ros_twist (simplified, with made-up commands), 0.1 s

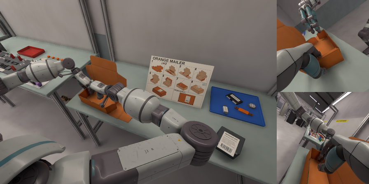R 600 58 131, 15 49 -86, 25 82 51, 40, tips 21 28 153, 30 88 155, 5 89 154. L 677 204 31, -1 -7 -100, 8 99 -7, 8, tips 20 -44 152, 30 -71 153, 6 -73 153. Base. Camera 133 -469 772, 65 29 -71, 38 -92 -3

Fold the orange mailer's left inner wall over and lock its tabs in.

right_twist: {linear: {x: 0.001, y: -0.161, z: -0.006}, angular: {x: 0.09, y: -0.02, z: 0.13}}
right_gripper: {position: 0.041}
right_thumb: {thumb_x: 0.000, thumb_y: 0.000, thumb_z: 0.000}
right_index: {index_x: 0.000, index_y: 0.000, index_z: 0.000}
right_middle: {middle_x: 0.000, middle_y: 0.000, middle_z: 0.000}
left_twist: {linear: {x: 0.000, y: 0.000, z: 0.000}, angular: {x: 0.19, y: -0.03, z: -0.06}}
left_gripper: {position: 0.012}
left_thumb: {thumb_x: 0.000, thumb_y: 0.020, thumb_z: 0.003}
left_index: {index_x: 0.000, index_y: -0.027, index_z: 0.000}
left_middle: {middle_x: 0.000, middle_y: -0.015, middle_z: -0.001}
cmd_vel: {linear: {x: 0.000, y: 0.000}, angular: {z: 0.00}}
